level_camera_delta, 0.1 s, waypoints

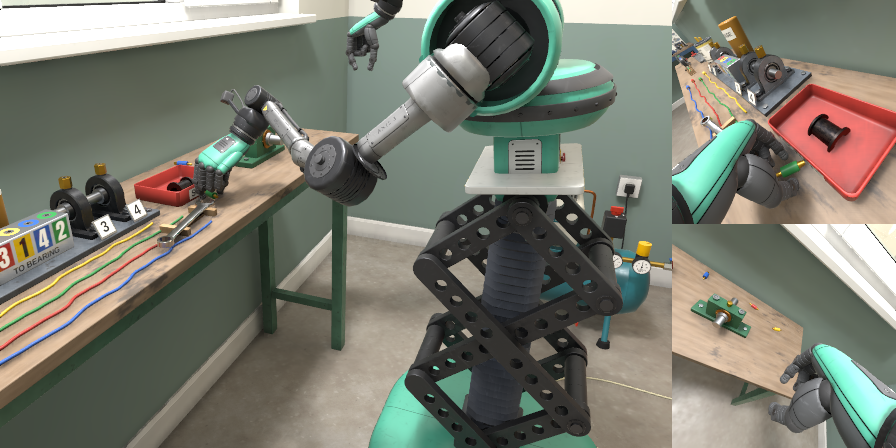R 72 190 1475, 5 100 -2, -85 5 52, 17, tips 15 24 125, 15 69 125, 6 44 75, -10 40 67, -21 39 60. L -267 411 1112, -18 97 19, 70 -1 71, 16, tips 15 -25 125, 15 -68 126, 6 -44 74, -10 -40 66, -22 -39 60. Base. Camera 1227, 0 40 92, 100 -1 0

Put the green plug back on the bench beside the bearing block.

R500500500500500500499t500500499i500500500m500500500r500500500l500500500 L500502500500500500499t501499500i500500499m500500500r500500500l500500500 B500500500
